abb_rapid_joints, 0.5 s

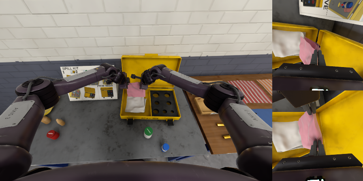R joints 68 20 -84 65 -45 -28 33, 675 -39 191, 51 18 -84, 86 -12 49, 4. L joints 73 24 -92 68 -43 -21 36, 678 70 193, 50 -20 -84, 86 10 50, 3. Torso joints 943. Base. Head 0 52. Camera 134 0 797, 62 0 -79, 0 -100 0
T_ROB_R: MoveAbsJ [67.6,19.8,-83.8,65.4,-45.1,-28.1,33.3], vmax, fine, tool0;
T_ROB_R: g_MoveTo 4.4;
T_ROB_L: MoveAbsJ [72.5,24.1,-91.9,67.9,-42.5,-21.2,35.6], vmax, fine, tool0;
T_ROB_L: g_MoveTo 2.6;
Set_torso [942.5];
Set_base [0.0,0.0,0.0];
Set_head [0.0,51.5];

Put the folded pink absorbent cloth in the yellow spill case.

T_ROB_R: MoveAbsJ [62.5,24.3,-87.1,74.4,-42.5,-30.9,36.2], vmax, fine, tool0;
T_ROB_R: g_MoveTo 6.5;
T_ROB_L: MoveAbsJ [66.6,28.0,-93.3,76.2,-39.8,-25.3,36.7], vmax, fine, tool0;
T_ROB_L: g_MoveTo 0.0;
Set_base [0.0,0.2,0.0];
